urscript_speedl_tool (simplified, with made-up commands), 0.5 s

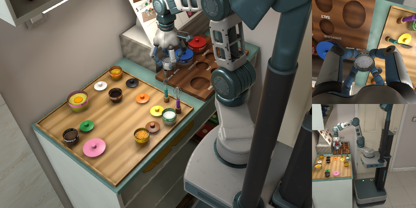R -15 889 1111, 0 100 -1, -96 -1 -28, 49, tips 0 -34 156, 34 0 156, 0 34 157, -34 0 156. Base. Camera 1838, -5 72 70, 100 7 0

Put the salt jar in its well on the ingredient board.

speedl(in_tool([-0.056, -0.233, 0.003, 0.00, 0.00, -0.04]), a=5)
rq_move(201)
set_thumb([0.000, 0.000, 0.000])
set_index([0.000, 0.000, 0.000])
set_middle([0.000, 0.000, 0.000])
set_ring([0.000, 0.000, 0.000])
set_base([0.000, 0.000, 0.000])
